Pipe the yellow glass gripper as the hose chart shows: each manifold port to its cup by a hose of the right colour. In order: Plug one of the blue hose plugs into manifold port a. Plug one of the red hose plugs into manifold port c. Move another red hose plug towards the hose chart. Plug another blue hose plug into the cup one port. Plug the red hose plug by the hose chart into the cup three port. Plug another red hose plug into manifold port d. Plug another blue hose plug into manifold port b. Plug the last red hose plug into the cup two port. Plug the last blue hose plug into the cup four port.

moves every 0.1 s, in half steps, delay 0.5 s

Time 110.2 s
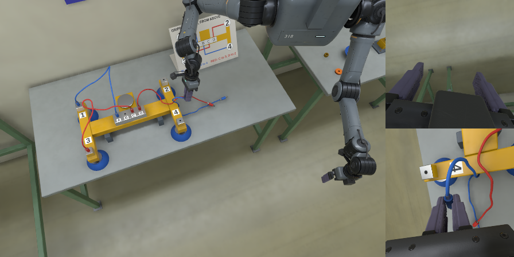C564 R493780432483593468463524590015e504713528 L668791331500600500400500499094e678743421

R421498472497534520500
R430500476500532516500
R436500478502532515500
R439502479504534516500
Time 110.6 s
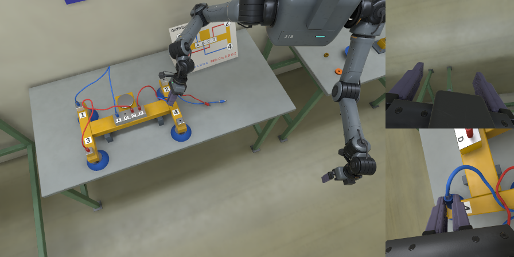C564 R471778424460584462474529592015e513728525 L668791331500600500400500499094e678743421

R443502482506534514500
R447504483511534513500
R450506484511534511500
R454504485513532512500
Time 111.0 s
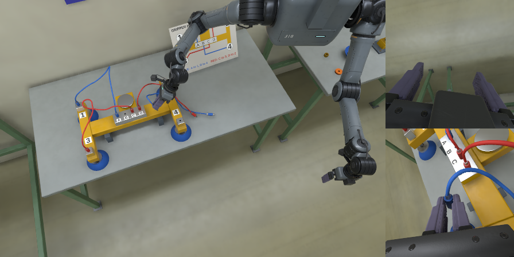C564 R454777419442577474493528596015e510732517 L668791331500600500400500499094e678743421

R458506486516532511500
R460508487516532511500
R464508488516530509500
R465508490518528509500
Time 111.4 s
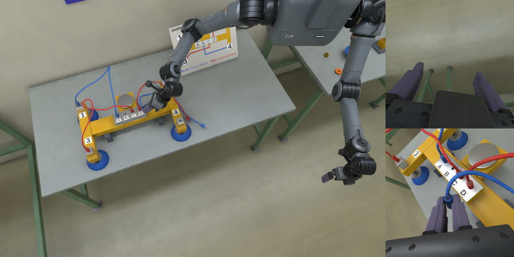C564 R441778415430571495516522596015e502733504 L668791331500600500400500499094e678743421

R468512489518528509500
R472514488519528507500
R480514488517524505500
R491512489515518504500
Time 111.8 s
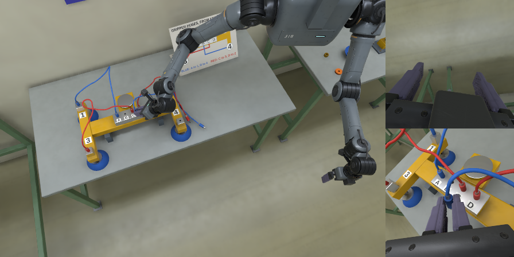C564 R432780412426565518536515592015e497732486 L668791331500600500400500499094e678743421

R500510494511512505500
R503506497505506504500
hold
hold
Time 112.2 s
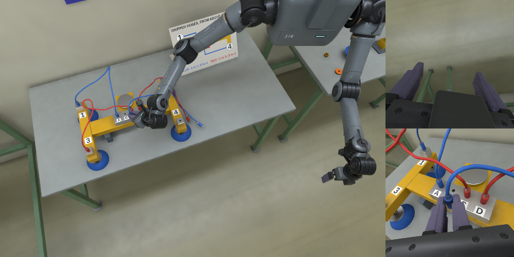C564 R425782410430555546557504582015e494730467 L668791331500600500400500499094e678743421

hold
hold
R486500515
R469500531
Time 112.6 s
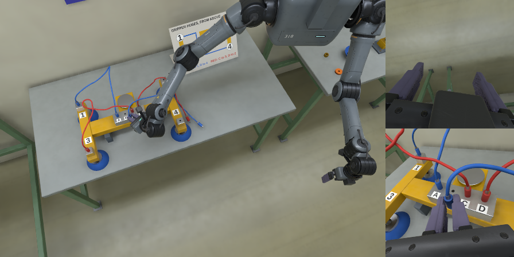C564 R424784409433549555564500577015e495728455 L668791331500600500400500499094e678743421

R460504541502500501500
R460508539
R471512529
R482512520
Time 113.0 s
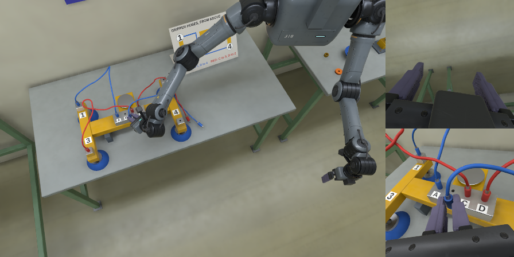C564 R424784409433550555564500577015e495728455 L668791331500600500400500499094e678743421

R492510508
R498508501
R500508500
R500508500
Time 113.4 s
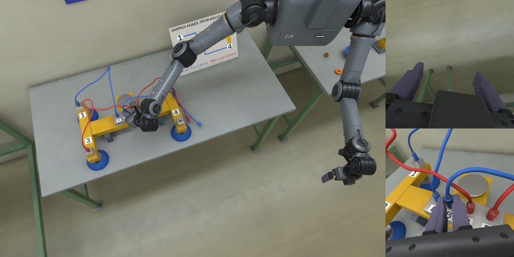C564 R416786417433549556564500577015e492726459 L668791331500600500400500499094e678743421

R500508500
R501508502
R501510502501498498500
R501514502
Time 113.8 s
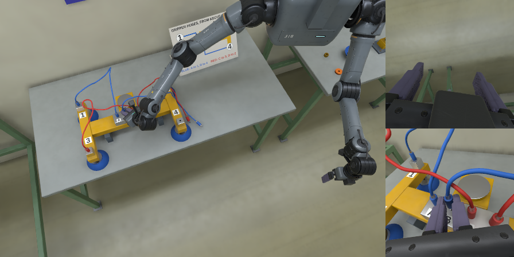C564 R414788419433549556564500577015e492725459 L668791331500600500400500499094e678743421

hold
hold
hold
hold
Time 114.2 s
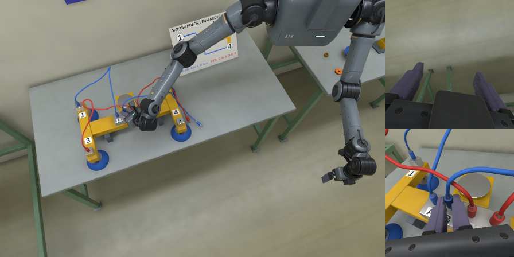C564 R414789419433549556564500577015e492726458 L668791331500600500400500499094e678743421

R502504501
R500494500501500498500
R500482500
R499474496
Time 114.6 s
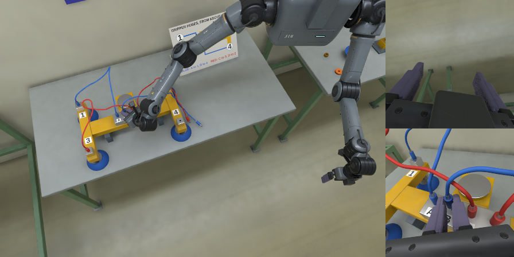C564 R414789419432548556563499577015e492726458 L667791331500600500400500499094e678743421

R512480487
R528492474499500502500
R534498466
R532496465
R532496467
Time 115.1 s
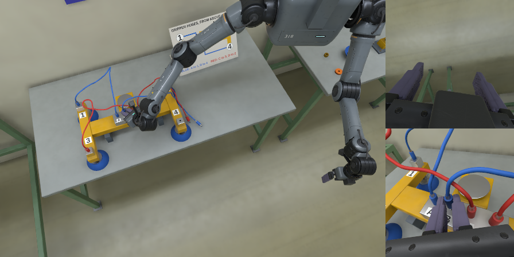C564 R414787419433549556563499577015e492725459 L668791331500600500400500499094e678743421

R531498469
R520500481
hold
hold
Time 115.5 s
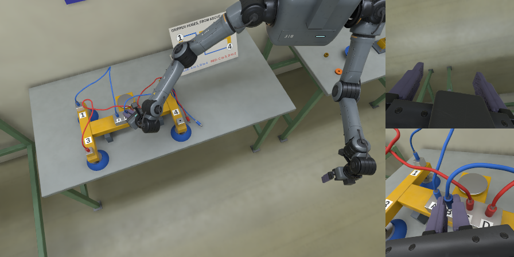C564 R419785414432548556563500577015e493726458 L668791331500600500400500499094e678743421

hold
hold
hold
hold
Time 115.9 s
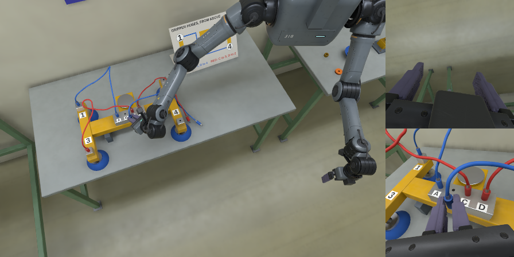C564 R425784407432548556563500577015e495728454 L668791331500600500400500499094e678743421

R483498518
R466500534
R457504544
R459508543499500502500
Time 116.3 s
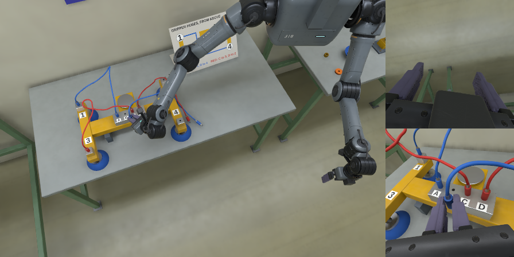C564 R425784407432548556563500577015e495728454 L668791331500600500400500499094e678743421

R470512533
R482514522
R489512509
R495510503
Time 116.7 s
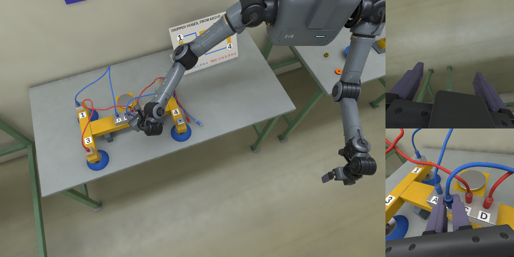C564 R420784412433548556564499577015e494727456 L668791331500600500400500499094e678743421

R500508500
R502506501
R501508502
R501508502
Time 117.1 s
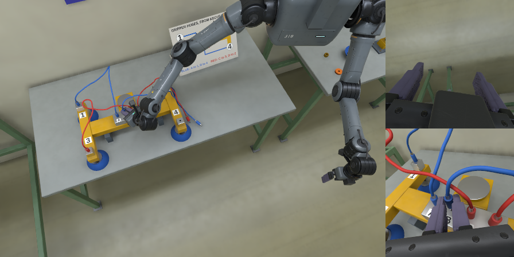C564 R414787419432548556564500577015e492725459 L668791331500600500400500499094e678743421

R502510501
R500510500501500498500
R502508501
hold
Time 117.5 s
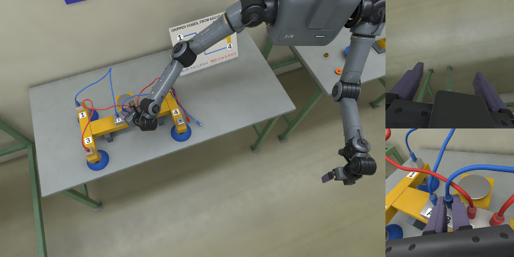C564 R414788419432548556563500577015e492725459 L668791331500600500400500499094e678743421

hold
hold
R501510502500498500500
R503516503
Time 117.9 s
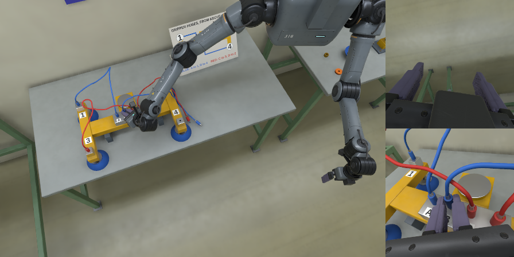C564 R414790419432548556564500577015e492726458 L668791331500600500400500499094e678743421

R503522503
R505524505501500496500
R507526506
R509530507499498496500
hold
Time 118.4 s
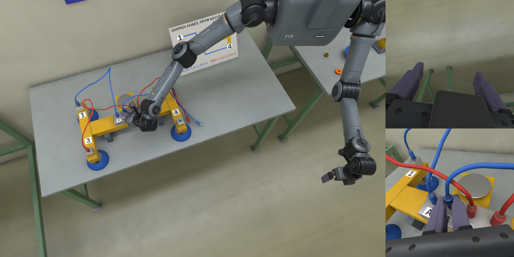C564 R414790419432547556563500577015e492726458 L668791331500600500400500499094e678743421

R509522507
hold
hold
R505514504499500496500
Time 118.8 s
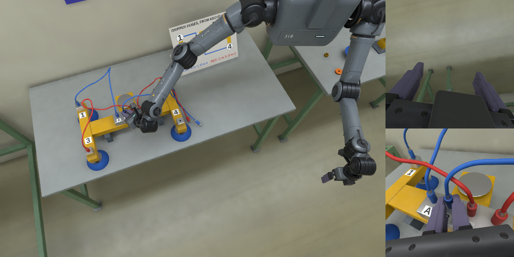C564 R414792419432546556563499577015e493726457 L667791331500600500400500499094e678743421

R501506502499500498500
R499500502
R498496499498502499500
R498494499
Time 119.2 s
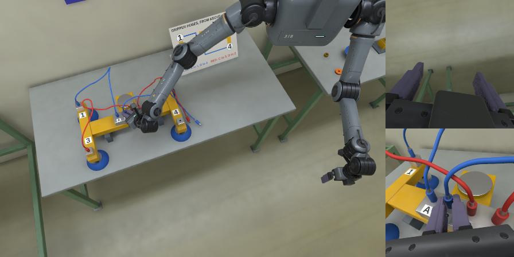C564 R414793419431546556563500578015e493726457 L667791331500600500400500499094e678743421

hold
hold
R498494499502500501510
R498494499502500501508
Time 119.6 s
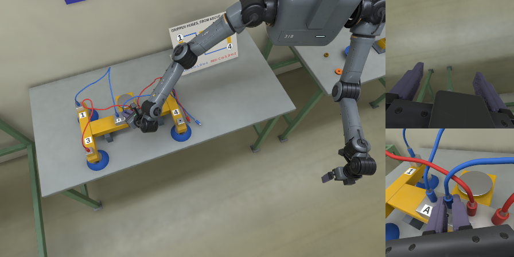C564 R414793419431547556563500578015e493726457 L668791331500600500400500499094e678743421

hold
hold
hold
R502504501500500500500
R502502501
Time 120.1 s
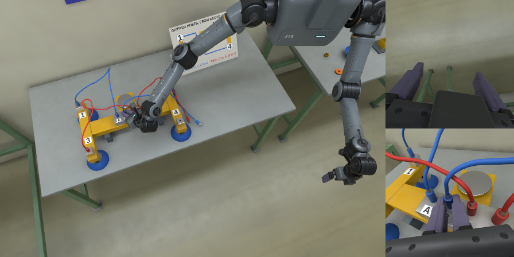C564 R414793419432547556563500577015e493726456 L668791331500600500400500499094e678743421

hold
hold
R511492491500500500511
R524484480
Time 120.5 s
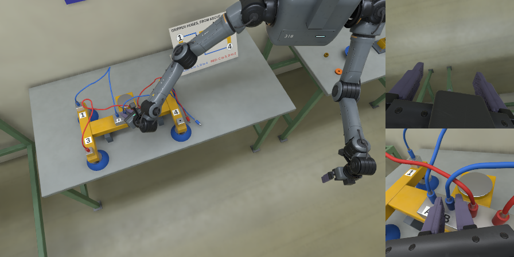C564 R413792419432547556564500577023e493726456 L668791331500600500400500499094e678743421

R537476471497496503500
R546472469494490507500
R556472484491482510500
R566474502487476511500
R572482524485474510500
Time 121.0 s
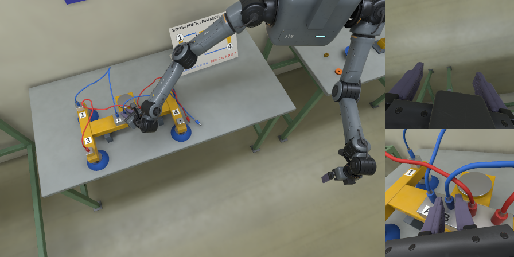C564 R414791418432547556564500577023e493726457 L668791331500600500400500499094e678743421

R577488538483474508500
R579496545484474504500
R581504545485476500500
R585512544484478498500
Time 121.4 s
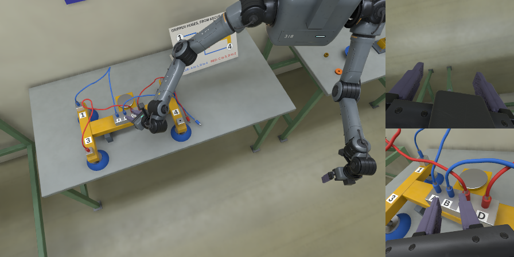C564 R425785413425546548557507582034e493728465 L668791331500600500400500499094e678743421

R589518539483482493500
R590524533484484489500
R591530529485486487500
R593534524485488486500
